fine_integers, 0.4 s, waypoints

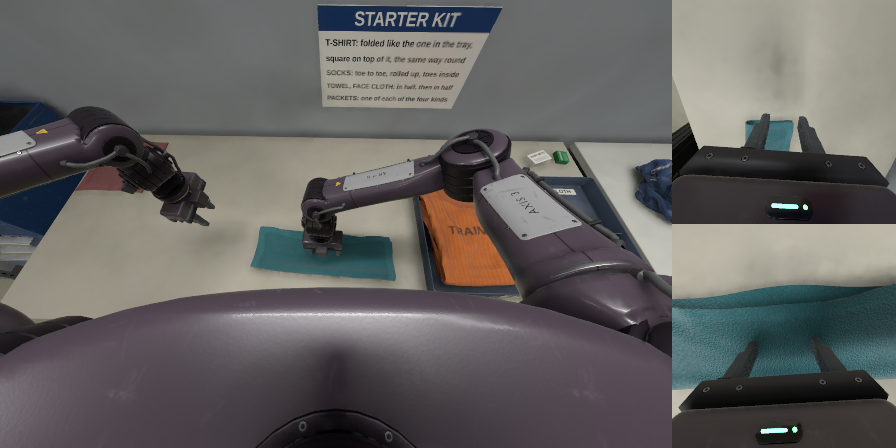R 368 39 24, 0 0 -100, -8 -100 0, 77. L 418 354 181, 9 1 -100, 99 -10 9, 40. Base. Head 0 63. Camera 119 3 714, 45 0 -89, 0 -100 0
36784,3897,2379,-31388,1225,-47,7698,41773,35404,18103,22816,20701,1119,4016,0,0,0,-10,10999

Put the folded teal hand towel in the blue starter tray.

36684,3899,2055,-31390,1214,-37,7698,41773,35412,18102,22813,20699,1117,4016,-11,0,-1,7,10994
